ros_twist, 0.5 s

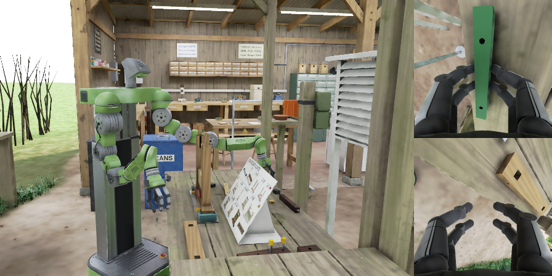R 509 -253 788, 39 -11 -91, 90 -15 41, 36, tips 19 -26 146, 18 27 147, -18 27 147, -18 -27 147. L 603 619 726, 19 17 -97, -72 -64 -26, 22, tips 19 19 147, 18 -18 146, -18 -18 146, -18 19 146. Base. Camera 1521 -1257 1364, -59 79 -18, 80 60 1

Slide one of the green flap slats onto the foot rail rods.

right_twist: {linear: {x: 0.000, y: 0.000, z: 0.000}, angular: {x: 0.00, y: 0.00, z: 0.00}}
right_gripper: {position: 0.036}
right_thumb: {thumb_x: 0.000, thumb_y: 0.000, thumb_z: 0.000}
right_index: {index_x: 0.000, index_y: 0.000, index_z: 0.000}
right_middle: {middle_x: 0.000, middle_y: 0.000, middle_z: 0.000}
right_ring: {ring_x: 0.000, ring_y: 0.000, ring_z: 0.000}
left_twist: {linear: {x: 0.001, y: 0.002, z: 0.024}, angular: {x: 0.00, y: 0.00, z: 0.00}}
left_gripper: {position: 0.003}
left_thumb: {thumb_x: 0.000, thumb_y: -0.037, thumb_z: -0.020}
left_index: {index_x: 0.000, index_y: 0.047, index_z: -0.031}
left_middle: {middle_x: 0.000, middle_y: 0.047, middle_z: -0.034}
left_ring: {ring_x: 0.000, ring_y: -0.050, ring_z: -0.032}
cmd_vel: {linear: {x: 0.000, y: 0.000}, angular: {z: 0.000}}
